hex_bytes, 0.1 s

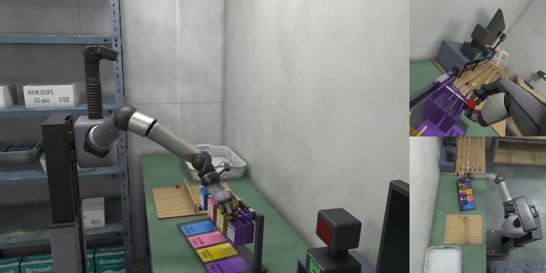R 85 523 983, 27 96 -2, 36 -12 -93, 17, tips 13 23 104, 20 53 106, 5 53 105, -9 36 47. Base. Camera 721, 0 26 97, 100 -1 0

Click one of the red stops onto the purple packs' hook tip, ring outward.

8347C0770800800800B0A7FF7EA80180C83C801800820801800800800800800800
